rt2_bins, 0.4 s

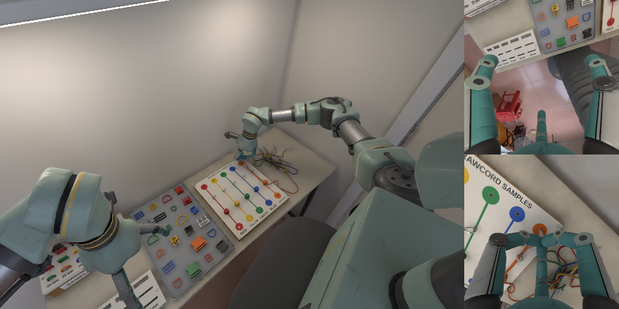R 535 -398 811, 15 7 -99, -8 -99 -8, 0, tips 0 -9 133, 9 3 131, -4 3 133. L 404 171 1071, 0 0 -100, 0 -100 0, 142, tips 0 82 147, 71 -41 147, -71 -41 147. Base. Camera 159 149 1537, 43 -54 -73, -78 -62 -1

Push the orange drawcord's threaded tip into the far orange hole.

0 128 128 125 118 148 127 255 128 128 128 128 128 128 128 128 128 129 128 128 128 128 128 0 128 128 128 128 128 128 128 128 128 128 128 128
